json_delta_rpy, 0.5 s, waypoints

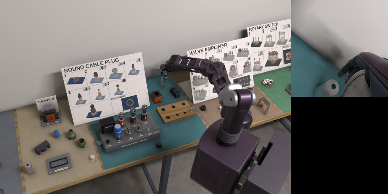R 613 -479 71, 0 -1 -100, 82 -57 1, 28, tips 12 11 104, 13 67 105, 5 36 62, -8 34 56, -18 33 50. Base. Camera -89 642 1162, 43 -58 -69, -78 -62 4

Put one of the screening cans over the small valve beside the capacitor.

{"arm": {"position": {"x": 0.2, "y": -0.1, "z": -26.3}, "rotation": {"roll": 0.4, "pitch": 0.5, "yaw": -0.1}, "grip": 0.19, "thumb": {"thumb_x": 0.1, "thumb_y": 8.4, "thumb_z": 0.1}, "index": {"index_x": 0.1, "index_y": -9.9, "index_z": 0.1}, "middle": {"middle_x": 0.0, "middle_y": 0.0, "middle_z": 0.1}, "ring": {"ring_x": 0.0, "ring_y": 0.0, "ring_z": 0.1}, "little": {"little_x": 0.1, "little_y": 0.1, "little_z": 0.0}}}
